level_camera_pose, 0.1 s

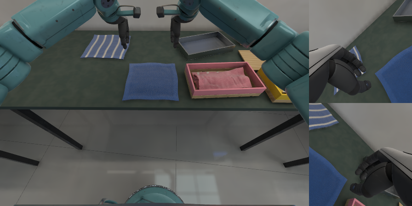R 83 291 508, 0 100 0, -3 0 100, 22, tips 15 28 124, 21 66 125, 4 65 125. L -117 292 502, 1 100 0, 3 0 -100, 23, tips 15 -28 124, 21 -66 125, 4 -65 125. Base. Head 0 55. Camera 468, 0 82 57, 100 0 0
R521573377500600500497500600022t500500500i500500500m500500500 L471573375501600500503500400023t500500500i500500500m500500500 B500500500 E500500

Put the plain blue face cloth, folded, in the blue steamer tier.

Rm500500501 B502518501
